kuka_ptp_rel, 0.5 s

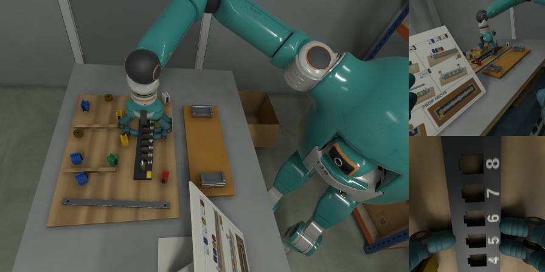R joints 94 106 -76 106 -78 77 64, 446 -458 858, 0 0 -100, -75 66 0, 40, tips 0 -29 129, 12 28 130, -12 28 130. L joints 47 50 22 123 -63 77 -132, 419 159 1069, 15 -97 -20, -96 -9 -28, 126, tips 0 75 145, 12 -74 147, -12 -74 147. Torso joints 379. Base. Camera 716 -94 1439, -53 -34 -78, -68 72 15

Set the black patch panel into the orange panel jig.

R: PTP_REL {A1 -0.10, A2 0.22, A3 -0.02, A4 0.01, A5 0.07, A6 -0.09, A7 -0.23}
R: GRIP(49.9)
R: SET_thumb({thumb_x 0.0, thumb_y -8.7, thumb_z 2.4})
R: SET_index({index_x 0.0, index_y 8.1, index_z 3.0})
R: SET_middle({middle_x 0.0, middle_y 8.1, middle_z 2.5})
